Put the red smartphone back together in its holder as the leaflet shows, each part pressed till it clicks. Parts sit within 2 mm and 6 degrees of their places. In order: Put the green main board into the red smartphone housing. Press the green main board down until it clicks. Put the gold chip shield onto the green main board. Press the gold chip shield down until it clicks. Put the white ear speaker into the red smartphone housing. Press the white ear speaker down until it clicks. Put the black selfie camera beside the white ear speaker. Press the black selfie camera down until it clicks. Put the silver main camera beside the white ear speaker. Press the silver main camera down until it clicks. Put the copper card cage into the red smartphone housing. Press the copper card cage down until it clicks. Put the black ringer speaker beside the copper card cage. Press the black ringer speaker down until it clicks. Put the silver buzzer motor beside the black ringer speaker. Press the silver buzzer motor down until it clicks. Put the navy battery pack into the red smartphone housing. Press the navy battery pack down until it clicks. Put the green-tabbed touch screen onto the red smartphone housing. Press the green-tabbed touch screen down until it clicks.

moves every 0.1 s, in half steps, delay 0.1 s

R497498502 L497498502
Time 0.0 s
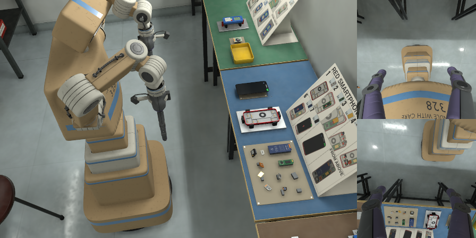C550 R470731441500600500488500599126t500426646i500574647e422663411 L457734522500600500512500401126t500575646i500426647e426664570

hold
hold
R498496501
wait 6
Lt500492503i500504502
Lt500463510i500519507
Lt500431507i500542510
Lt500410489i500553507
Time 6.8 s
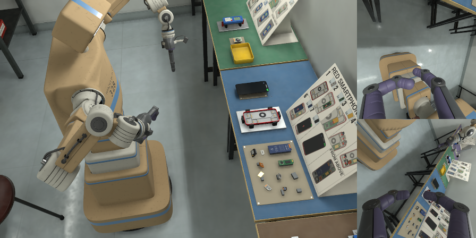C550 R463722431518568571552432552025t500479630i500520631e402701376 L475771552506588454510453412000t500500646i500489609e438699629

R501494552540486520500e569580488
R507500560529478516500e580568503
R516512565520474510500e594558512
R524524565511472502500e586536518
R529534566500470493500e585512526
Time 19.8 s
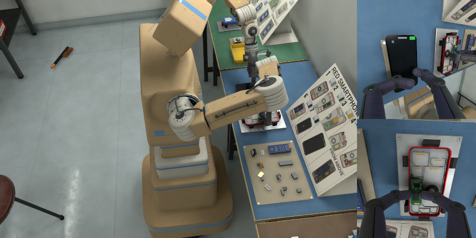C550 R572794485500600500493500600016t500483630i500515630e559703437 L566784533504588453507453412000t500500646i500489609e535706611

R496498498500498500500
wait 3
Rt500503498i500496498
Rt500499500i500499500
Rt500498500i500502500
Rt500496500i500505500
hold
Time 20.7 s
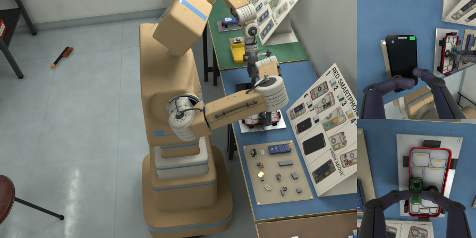C550 R572794485500600500492500600017t500482630i500515630e559703437 L566784533504588453507453412000t500500646i500489609e535706611

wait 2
Ri500501500
hold
Rt500501500
hold
R497496500
R497488500
R499472498
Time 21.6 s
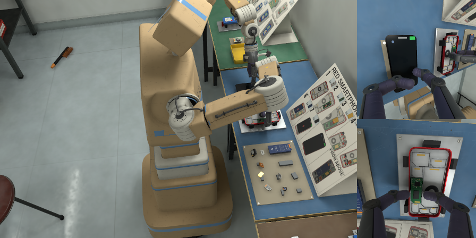C550 R572794485500600500492500600025t500479630i500520631e559703437 L566784533504588453507453412000t500500646i500489609e535706611

R498462497500498500500e490472497
R497460492500494500500
R494470479500482500500
R491484462500464500500
R487494440500442500500
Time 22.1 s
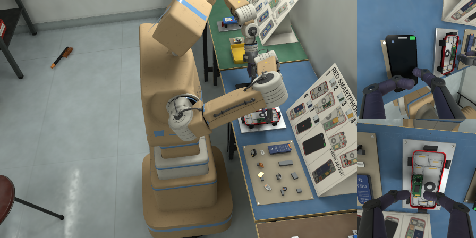C550 R572787484500600500487500599025t500479630i500520631e557697435 L566784533504588453507453412000t500500646i500489609e535706611

R484498422500422500500
R482498409500406500500
R480498403500400500500e480480417
R480498403498402501500
R480496403498402501500
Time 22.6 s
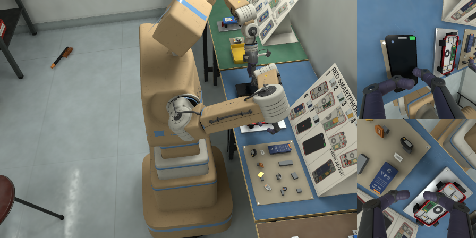C550 R568786464501600500426500567025t500479630i500520631e554692417 L566784533504588453507453412000t500500646i500489609e535706611

R478498401498398501500 L500498490
R480498403498400501500 L503496470
R480498403498400501500 L506498435
R478498404500400500500 L512498396
R480498410500404500500e454524422 L516498368
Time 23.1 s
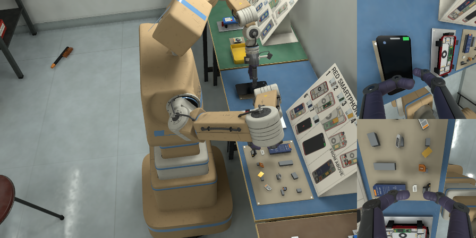C550 R563786440500600500401500487025t500479630i500520631e545692394 L566783526504588453507453412000t500500646i500489609e538706606

R484498422499418498500e458524437 L519496361
R487512440497436500500 L517500365
R491534462497458500500 L514506379
R494546482498476501500 L510512410
R496540495 L505518454
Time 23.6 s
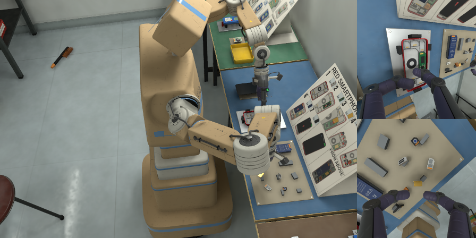C550 R559790421500600500429500429025t500479630i500520631e535698379 L571784493504589454507454412000t500500646i500489609e549707575

R497522500 L500516487
R497508502
hold
hold
hold
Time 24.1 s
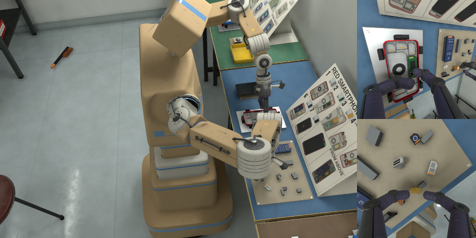C550 R559796420500600500432500426025t500479630i500520631e537702379 L572788486504588453507453412000t500500646i500489609e550710569

hold
hold
R499496506 L498498504
R498496507
hold
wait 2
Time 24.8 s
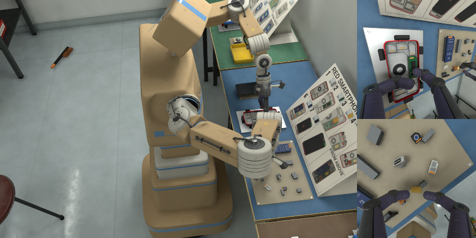C550 R559796421500600500432500427025t500479630i500520631e537701379 L572788487504588453507453412000t500500646i500489609e550710569

R498500501 L498506501
R498504501 L498516501
R496508501e505518496 L497520502
R496510501e506520498 L497516502
R497510502e506518498 L497514502
R498510501e506512501 L498518504501500502500
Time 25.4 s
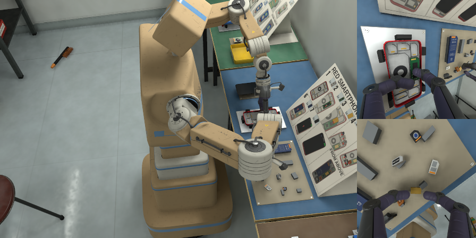C550 R559798421500600500432500427025t500479630i500520631e538704379 L572791487505588453507453412000t500500646i500489609e550712569

R498508501e504506502 L498518504
R498506501 Lt500500501
R498504501 L497504502
R498504501 L497494502e499490496
L497486502t500499501e498484497
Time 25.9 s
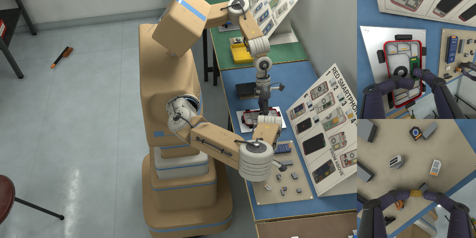C550 R559800421500600500432500427025t500479630i500520631e538706379 L572791487504588453507452412000t500501646i500489609e550712569

L497480502
Rt500499501
hold
hold
Rt500504501i500496501 L498496501
hold
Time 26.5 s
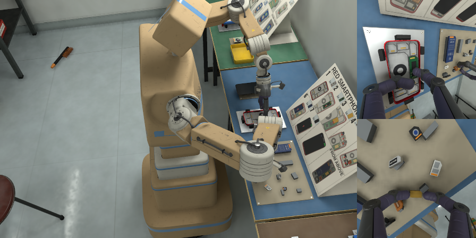C550 R559801421500600500432500427024t500480630i500520630e538706379 L572789487504588453508453412000t500500647i500489609e550710569

Rt500504500i500495500
Rt500503500i500495500
R498500501t500500499i500497499
Rt500501498i500495497
L497496502
R498494501t500502499i500496498 L496482505
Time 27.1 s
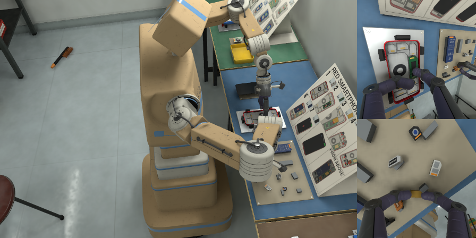C550 R559801421500600500432500427018t500482629i500516630e538706379 L572788487504588453508453412000t500500647i500489609e550709569

R498486501 L496470515
R498474504 L492470549
R499462508t500504499i500494498 L484480589
R503440528499506498500t500505498 L481488624
R510426550500516500500i500493498 L478494641
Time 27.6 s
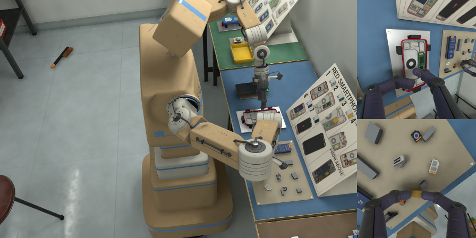C550 R559795422500600500432500427017t500482630i500516630e538704379 L570783499504588453508453412000t500500647i500489609e548706579

R517442582498528501500i500492496 L478498644
R523470610498538501500i500491496 L479500636
R527492630500544500500t500506497e567480620 L484500605
R527498632502544499500 L487500570e467498550
R526498631502544499500 L492498533e484496522
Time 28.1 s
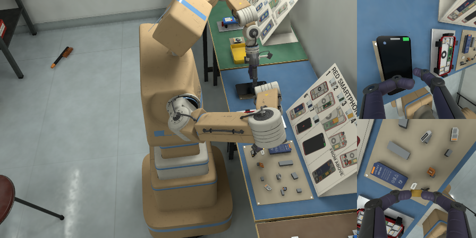C550 R565786447500600499414499450017t500483630i500516631e548694398 L566783530504588453508453412000t500500647i500489609e537706609

R527498632503546500500 Le497498502
R526498628503544500500
R526500618502540499500
R518506594500532497500
R511516562502522499500
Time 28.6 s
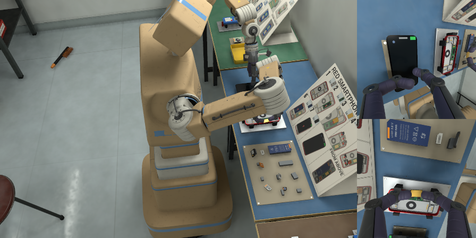C550 R572786479499600499401499485017t500483630i500516631e557696429 L566783533504588453508453412000t500500647i500489609e535706611

R506522528503512498500
R502524506
R499514498
R499504498
hold
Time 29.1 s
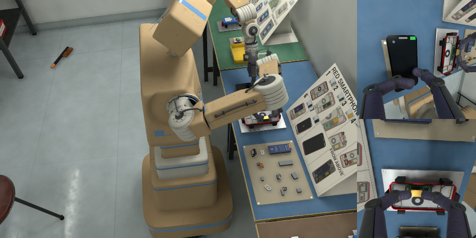C550 R573791485500600500400500492017t500483630i500516631e558700437 L566783533504588453508453412000t500500647i500489609e535706611

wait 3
R499498496 L498498497
R498498494 L498498494
hold
R498498497
hold
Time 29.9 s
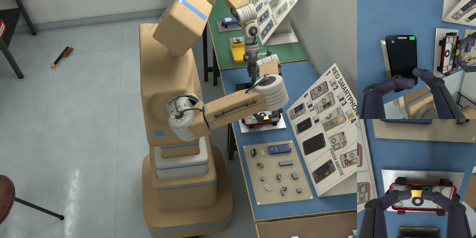C550 R574791485500600500400500492017t500483630i500516631e558700436 L566783533504588453508453412000t500500647i500489609e535706611

hold
R499504498500502500500
R500510500
R498512501500502500500
R498510501
R499506498
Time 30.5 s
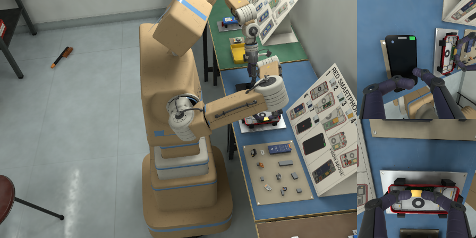C550 R574794485500600500400500494017t500483630i500516631e559702437 L566783533504588453508453412000t500500647i500489609e535706611

R499504498
hold
hold
Rt500504498i500493496
Rt500501500i500497499
Rt500499500i500501500
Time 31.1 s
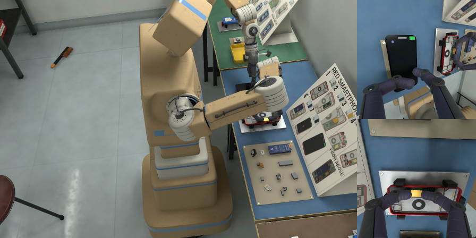C550 R574795485500600500400500494017t500483630i500516631e559703437 L566783533504588453508453412000t500500647i500489609e535706611

Rt500497500i500504500
Rt500496500
Rt500498500
hold
hold
